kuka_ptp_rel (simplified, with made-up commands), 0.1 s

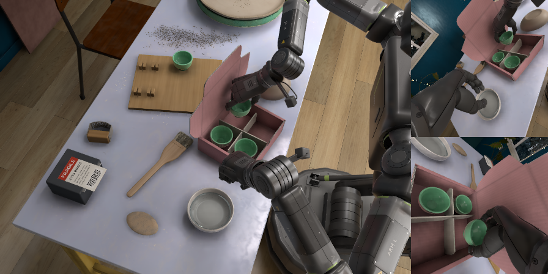R joints 108 24 -104 118 53 -74 66, 472 -19 102, 13 -22 -97, 85 53 0, 45, tips 15 6 124, 14 86 125, 6 45 62, -10 43 56, -22 41 51. L joints 53 72 -21 122 90 -80 1, 424 288 192, 0 0 -100, -76 65 0, 20, tips 15 -29 125, 24 -64 125, 7 -64 126, -10 -40 66, -21 -39 59. Torso joints 192. Base. Camera 425 784 1114, 10 -54 -83, -97 -24 4

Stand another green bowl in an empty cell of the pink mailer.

R: PTP_REL {A1 -1.12, A2 -0.12, A3 -0.62, A4 -0.10, A5 -1.52, A6 0.20, A7 0.56}
R: GRIP(29.1)
L: GRIP(20.2)
